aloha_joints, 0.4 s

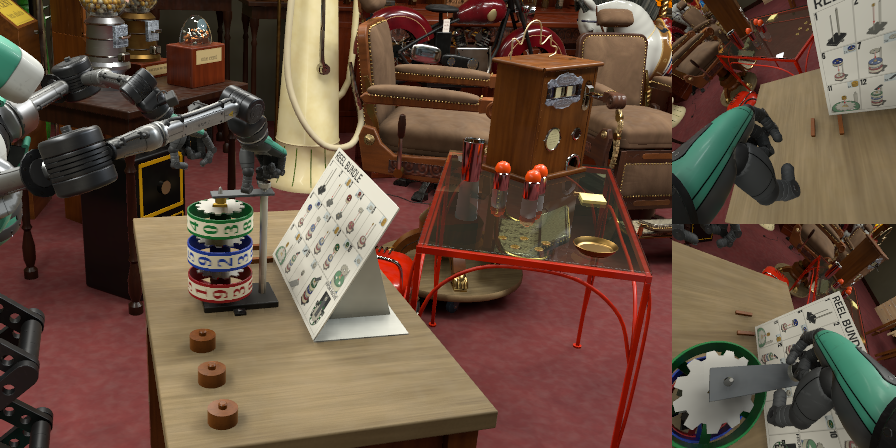R joints 129 42 -107 80 124 -62 -21, 593 -128 241, -1 0 -100, 57 82 0, 22, tips 16 21 106, 17 73 108, 7 43 74, -10 40 66, -22 39 59. L joints 123 50 -93 120 72 -90 98, 502 129 210, 8 -15 -99, -90 -43 0, 18, tips 17 -23 107, 17 -70 108, 6 -43 74, -10 -41 66, -21 -39 59. Torso joints 206. Base. Camera 305 -1596 736, 28 89 -35, 96 -28 5
[2.140, 0.869, -1.622, 2.101, 1.257, -1.572, 1.710, 0.19, 0.017, -0.023, 0.107, 0.017, -0.070, 0.108, 0.006, -0.043, 0.074, -0.010, -0.041, 0.066, -0.021, -0.039, 0.059, 2.249, 0.732, -1.867, 1.402, 2.158, -1.082, -0.373, 0.23, 0.016, 0.021, 0.106, 0.017, 0.073, 0.108, 0.007, 0.043, 0.074, -0.010, 0.040, 0.066, -0.022, 0.039, 0.059, 0.206, 0.000, 0.000, 0.000]

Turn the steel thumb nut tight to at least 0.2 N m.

[2.141, 0.868, -1.622, 2.099, 1.257, -1.572, 1.710, 0.20, 0.017, -0.023, 0.107, 0.017, -0.071, 0.108, 0.006, -0.043, 0.074, -0.010, -0.041, 0.066, -0.021, -0.039, 0.059, 2.208, 0.686, -1.846, 1.284, 2.170, -1.112, -0.437, 0.25, 0.016, 0.021, 0.107, 0.016, 0.077, 0.109, 0.007, 0.044, 0.074, -0.010, 0.040, 0.066, -0.022, 0.039, 0.059, 0.206, 0.000, -0.001, -0.001]
